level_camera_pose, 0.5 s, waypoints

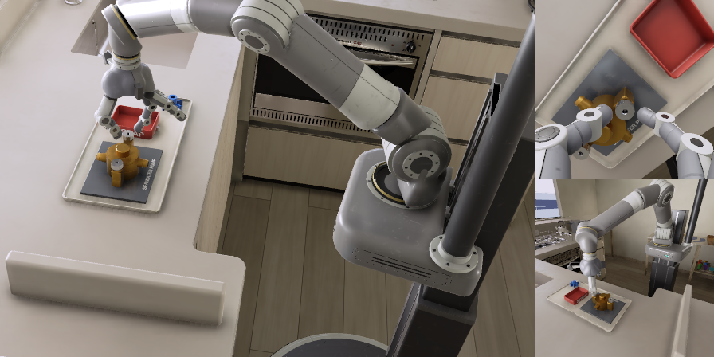R -208 1050 1335, 0 100 0, 83 1 56, 31, tips 0 -28 175, 30 124 157, 0 27 178, -30 124 157. Camera 1150, 7 66 75, 99 -11 0
R448763584500600500583501556031t500500500i500500500m500500500r500500500

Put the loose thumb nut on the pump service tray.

R448765584500600500588500452031i500502499r500500501
